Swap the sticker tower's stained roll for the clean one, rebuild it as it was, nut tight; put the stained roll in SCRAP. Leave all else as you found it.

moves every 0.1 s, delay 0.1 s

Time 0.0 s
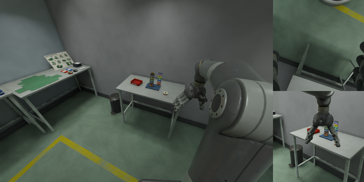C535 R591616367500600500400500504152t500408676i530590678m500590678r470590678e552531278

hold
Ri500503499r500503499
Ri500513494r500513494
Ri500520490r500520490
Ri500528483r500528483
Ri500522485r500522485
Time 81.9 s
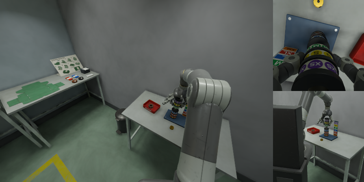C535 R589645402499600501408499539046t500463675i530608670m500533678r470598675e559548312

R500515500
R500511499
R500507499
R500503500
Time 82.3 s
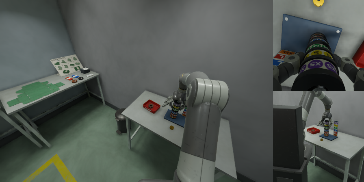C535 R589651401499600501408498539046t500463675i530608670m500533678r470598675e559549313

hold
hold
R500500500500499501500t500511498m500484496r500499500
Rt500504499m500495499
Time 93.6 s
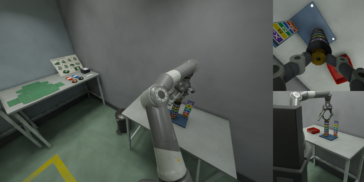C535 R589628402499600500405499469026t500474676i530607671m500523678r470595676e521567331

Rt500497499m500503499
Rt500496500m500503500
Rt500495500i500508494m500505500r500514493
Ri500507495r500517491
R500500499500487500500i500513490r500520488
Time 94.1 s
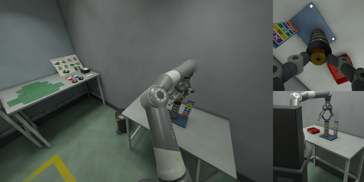C535 R589628402499600499405499470034t500470675i530606672m500527677r470597675e521569332

R500500499500468500500i500512491r500517488
R501499500500455501500r500513490
R501499500500449500500r500508493
R501500500500448500500i500505496r500504496
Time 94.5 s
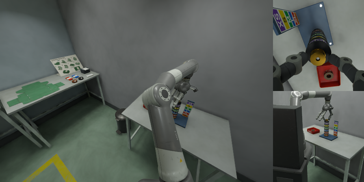C535 R589628401499600499433499425039t500467676i530616665m500530678r470621660e526562327

R499500500500447500500i500505496r500502498
R500499500500447500500i500505496
R500499500500447500500i500505496
R500500500500447500500i500505495r500501500
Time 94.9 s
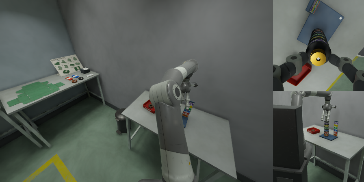C535 R589628401500600499500499400040t500467676i530620661m500530678r470624657e530556323

R500500500500447500500
R500499500500447500500i500504496
R500499500500447500500i500503497
R500500500500447500500i500503497
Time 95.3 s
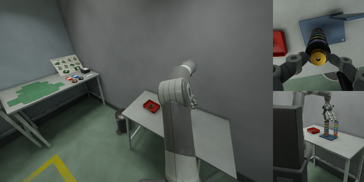C535 R589628402502600499581498441040t500467676i530621661m500530678r470625656e538550317

R500500500500447500500
R500500499500447500500i500503497
R500500499500447500500i500503497
R500500500500448500500i500503497
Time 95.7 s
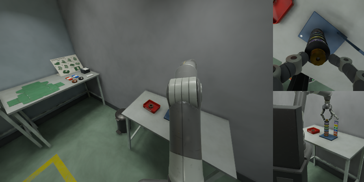C535 R589628401502600501598498520040t500467676i530619662m500530678r470625657e544547313

R500500501500449500500i500506494e508497495
R500500500500450500500
R500500500500450500500
R501499499500450500500
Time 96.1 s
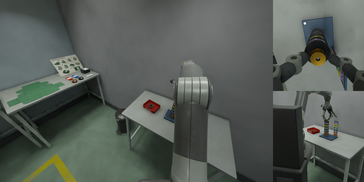C535 R589628402501600502554498584040t500467676i530619662m500530678r470625657e548546311

R500500500500451500500
R499500500500452500500
R500500500500452500500
R500500500500452501500
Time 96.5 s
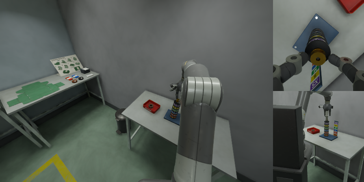C535 R589628402500600502480498598040t500467676i530619662m500530678r470625657e553545309

R500500500500451501500
R500500500501451500500
R500500500501452500500
R500500500500452500500
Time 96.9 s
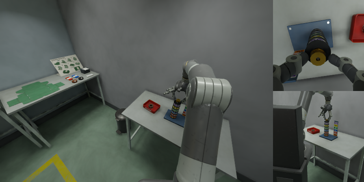C535 R589628402498600502418497557040t500467676i530619662m500530678r470625657e558545308

R501500500500452500500
R500500500500452500500
R500500500500452500500
R500500500499453500500
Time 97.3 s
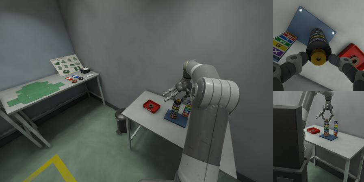C535 R589628402497600500400497495040t500467676i530619662m500530678r470625657e561546308

R500500500499463500500t500504500m500496500
R500500500500482500500
Rt500504500
R500500500500500500500t500504500m500496500
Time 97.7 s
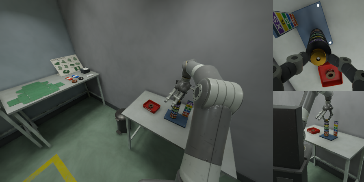C535 R589628402497600498417497444034t500470676i530619662m500527678r470625657e563547309

Rt500504500
Rt500504500m500496500
Rt500503499m500495499
R500500500500509500500t500515495i500503498m500477492r500497503
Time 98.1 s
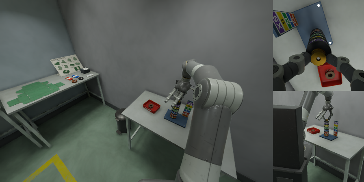C535 R589628402497600498417497444029t500473676i530619662m500525678r470625657e563547309

R500500500500527500500t500525489i500499501m500462481r500493506
R500500500500542500500t500527488i500495504m500460479r500491508e490498500
R500500500500547500500t500527489i500492506m500461481r500492506
R500499500500548500500t500525490i500492506m500463482r500492506
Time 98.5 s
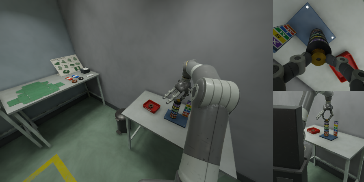C535 R589628402497600499401497488024t500475675i530617664m500523677r470618663e561546309

R500499500500549500500i500493505r500492506
R499499500500549500500t500524491i500493504m500464483r500492505
R499499500500548500500r500493505
R500499500500548500500t500523491i500496502m500465484r500496502
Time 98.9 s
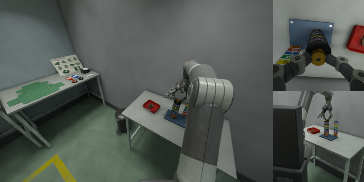C535 R589628402497600502426496567024t500475675i530606671m500523677r470607671e556545309

R500499500500548499500i500494503m500466484r500496502
R500499500500549499500i500493504m500467485r500500499
R500500500500549500500t500522491i500493503
R500500500501548500500i500495502
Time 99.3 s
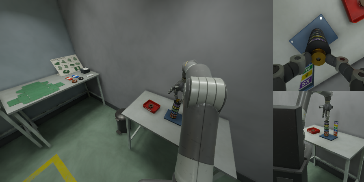C535 R589628402500600503492497600025t500475675i530600674m500523677r470601675e552545309

R500499500500548500500i500496502
R500499500500549500500
R500500500500549500500
R500499500500550500500e486504507
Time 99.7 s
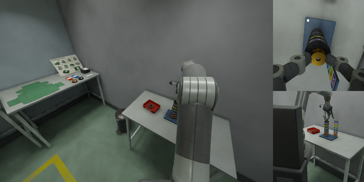C535 R589628401502600503555497583025t500475675i530596676m500523677r470601674e548545310

R500499500500551500500
R500499500500550499500t500521492i500499500m500468486
R500500500500550500500
R500500500500552500500
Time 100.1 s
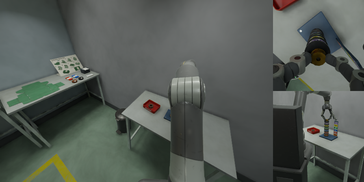C535 R589628402503600501599497510025t500475675i530595676m500523677r470601674e541548314

R501499500500553500500
R501499500500553500500
R500500500500554500500
R500500500500554500500m500469486
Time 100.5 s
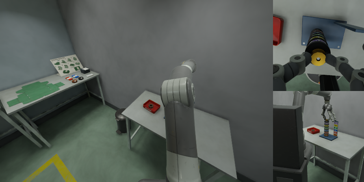C535 R589628402502600498574497433025t500475675i530595676m500523677r470601674e536552319

R500499500500553500500
R500499500500553500500e487514513
R500500500500553500500
R500500499500553500500
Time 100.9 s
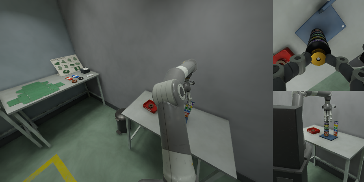C535 R589628402500600497511497401025t500475675i530595676m500523677r470601674e532556322

R500499499500553500500
R500499500499553500500
R500499500500553500500
R500499499500550500500
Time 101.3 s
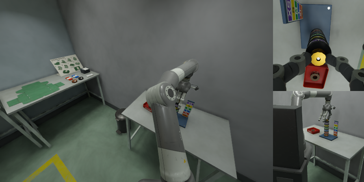C535 R589628402498600497434497425025t500475675i530595676m500523677r470601674e527562328

R500499499500543500500t500516495m500476491r500505497
R500499500500526500500t500506498m500492497r500502499e493513508
R500499500500509500500t500499500m500501500r500500501
Rt500498500m500502500r500499500
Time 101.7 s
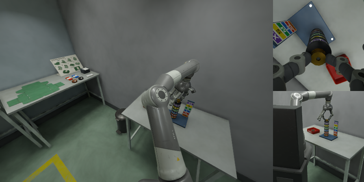C535 R589628402497600499405497469026t500474676i530595676m500524678r470602674e522569332

Rt500497500m500503500
R500500499500500500500t500496500m500503500
Rt500495500i500514492m500505500r500512492
R500500500i500517491r500516489
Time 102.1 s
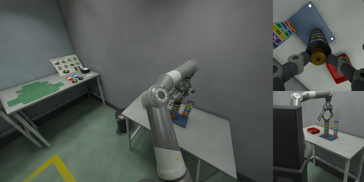C535 R589628401497600499405497469033t500470676i530595676m500527678r470601674e522569332

R500500500500491500500i500517490r500516489
R500500500500472500500i500515490r500513490
R500500500500457500500i500513490r500509493
R500500500500450500500i500510492r500506495
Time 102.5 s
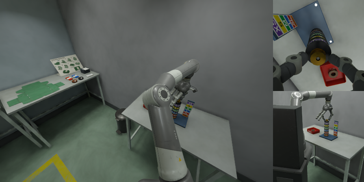C535 R589628402497600498424497436040t500467676i530618662m500530678r470621660e525565330

R500500500500448500500i500506495r500503497
R501499500500447500500r500501499
R500499500500447500500r500502498
R500500500500447500500r500504496e508488490
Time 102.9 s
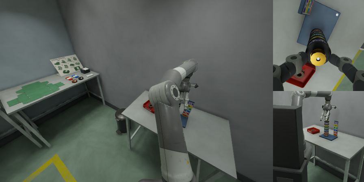C535 R589628402499600496485496401040t500467676i530624657m500530678r470622660e530559326

R500500500500447500500
R500500500500447500500
R500499499501447500500r500504496
R499499499500447500500
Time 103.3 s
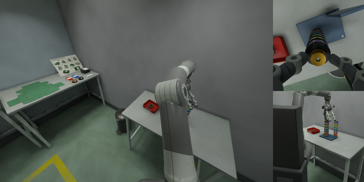C535 R589628401502600498571497430040t500467676i530624657m500530678r470622660e535552319

R499500500500447500500
R500501501500447500500
R501500499500448500500
R500499499500447500500
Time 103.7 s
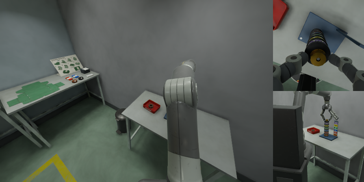C535 R589628401504600500600496505040t500467676i530624657m500530678r470622660e541548315

R500499500500447500500
R500500500500449501500
R500500500500450501500
R500500500500450500500
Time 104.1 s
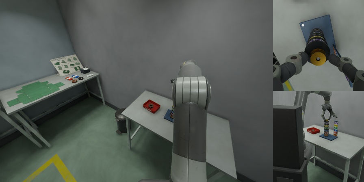C535 R589628402502600503565497576040t500467676i530624657m500530678r470622660e546546311

R500500500500450500500
R500500500500450500500
R501499500500451500500
R500499500500452500500
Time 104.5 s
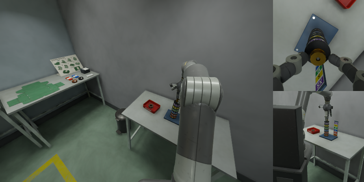C535 R589628402500600503492497600040t500467676i530624657m500530678r470622660e552545309

R500500500500452500500
R500500500500452500500
R500500500500452500500e507502501
R500500500500451501500
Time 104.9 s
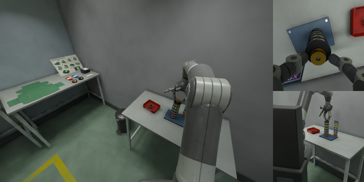C535 R589628402498600503426496568040t500467676i530624657m500530678r470622660e556545309

R500500500500451500500
R501500500500452500500
R500500500500452500500
R500501500500453500500
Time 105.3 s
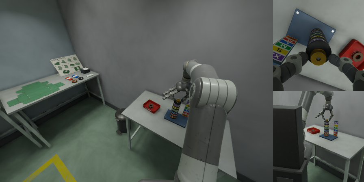C535 R589628402496600500400496498040t500467676i530624657m500530678r470622660e560546309

R500500500500453500500
R500500500500460500500t500505500m500496500r500503497
R500500500500478500500
R500500500500493500500m500496500
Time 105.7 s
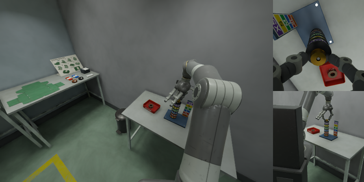C535 R589628401497600499416496446037t500469676i530624657m500529678r470621660e563547309

Rt500505500m500496500
Rt500505500m500496500
Rm500496500
Rt500507498i500498502m500489497r500503498
R499500500500506500500t500517493i500493506m500473489r500499500
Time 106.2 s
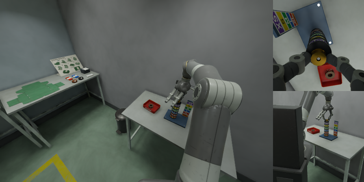C535 R589628402497600499417497444028t500473676i530624657m500525678r470621660e563547309

R499500500500524500500t500525489i500493506m500463481r500495504
R500500500500540500500t500522490i500492506m500467484r500492506
R500499500500547500500t500522491i500492506m500467485r500492506
R499499500500548500500i500492506m500468486r500492506
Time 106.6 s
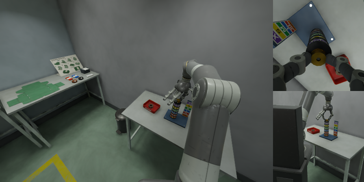C535 R589628402496600500401496484024t500475675i530616664m500523677r470616664e561546309

R500499500500548500500i500492505r500492505
R500499500500548500500i500492505r500492505
R499499500500548500500i500492505r500492505
R500499500500549500500t500521492i500492505r500492505
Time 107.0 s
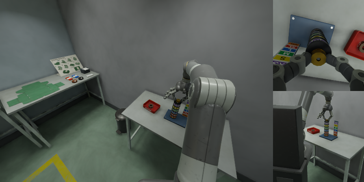C535 R589628402497600502417496556025t500475675i530606670m500523677r470606670e557545308

R500499500500549500500i500493504r500493504e487499502
R500499500500548500500
R500499500500548500500
R500499500500549500500
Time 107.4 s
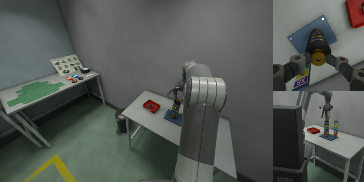C535 R589628401499600504479496598025t500475675i530599675m500523677r470599675e551545309

R500499500500549500500i500498501m500469487r500498501
R500499500500548500500
R500499500500548500500
R500499500500549500500
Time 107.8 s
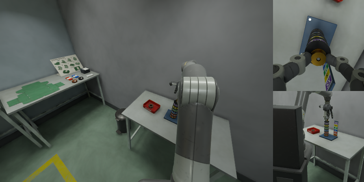C535 R589628401501600503552496586025t500475675i530598676m500523677r470598676e547545311

R500499500500551500500t500520492i500499500m500470487r500499500
R500499500500552500500
R500499500499553500500i500499500r500499500
R501499500499553500500i500498500r500498500e485509512
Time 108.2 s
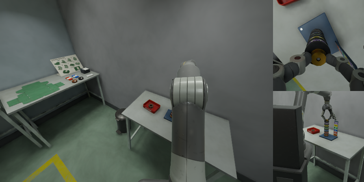C535 R589628401503600501597497523025t500475675i530596676m500523677r470596676e542548314

R501499500500553500500
R500499500500554500500
R501499500500554500500
R500499500500553500500
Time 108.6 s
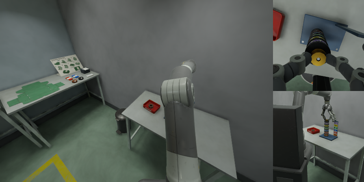C535 R589629402503600498588497452025t500475675i530594676m500523677r470594676e537551318

R500499499500553500500
R500499499500554500500
R500499499500553500500
R500499499500553500500
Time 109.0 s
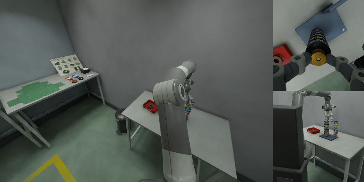C535 R589629401501600497523497403025t500475675i530594676m500523677r470594676e532556323

R500499499500553500500
R500499500500553500500
R500499500500553500500e487520514
R500499500500550500500
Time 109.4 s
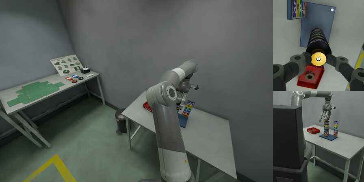C535 R589629402498600498435497424025t500475675i530594676m500523677r470594676e525565329

R500499500500545500500t500516495m500476491
R500499500500529500500t500506498m500490497
R500499500500510500500t500499500m500501500e497508505
Rt500498500m500502500
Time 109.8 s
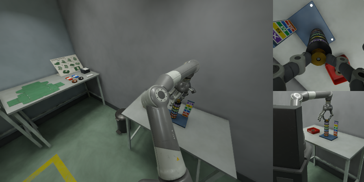C535 R589628402497600499405497469026t500474676i530594676m500523678r470594676e522570333

Rt500497500m500503500
Rt500496500m500503500
Rt500495500i500513494m500505500r500513494
Ri500520489r500520489
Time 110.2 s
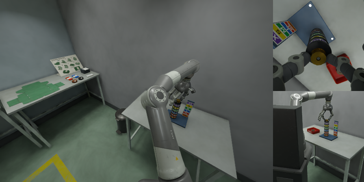C535 R589628402497600499405497469033t500470676i530595676m500527678r470594676e522571333

R500500500500492500500i500517490r500517490
R500500500500474500500i500516489r500516489
R500500499500459500500i500511492r500511492
R500499499500451500500i500509493r500509493
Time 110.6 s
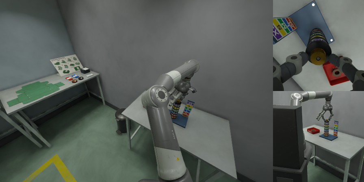C535 R589628402497600498417497444040t500467676i530617663m500531678r470617663e524566330

R500499500500448500500i500505495r500506495
R500500500500447500500i500504497
R500500500500447500500
R500499500500447500500
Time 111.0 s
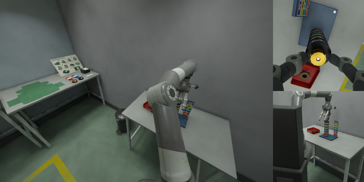C535 R589628401499600497483496401040t500467676i530625657m500531678r470624657e530559325

R500499500500447500500
R500500500500447500500
R499500500501447500500
R500500499501447500500
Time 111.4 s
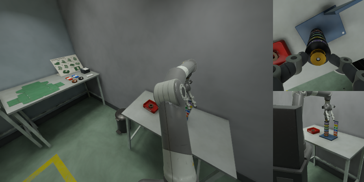C535 R589628402502600497554496416040t500467676i530625657m500531678r470624657e534554321

R500499499500447500500
R500500500500447500500
R500500500500447500500
R500500500500447500500
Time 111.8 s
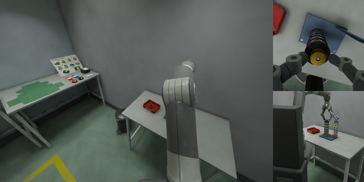C535 R589628402503600499599497483040t500467676i530625657m500531678r470624657e539549316

R500499500500448500500e509494492
R500500500500449500500
R500500500500449500500
R501500499500449500500
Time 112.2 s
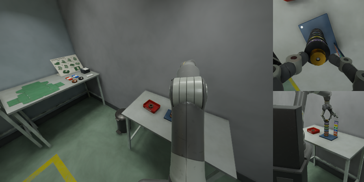C535 R589628402503600502573496568040t500467676i530625657m500531678r470624657e546546312

R500499500500450500500
R500500500500451500500
R500500500500452501500
R501500499500452500500
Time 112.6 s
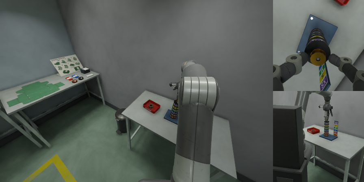C535 R589628402500600504504496600040t500467676i530625657m500531678r470624657e551545309

R500499500500452500500
R500500500500452500500
R500501500500452500500
R500500500500451500500
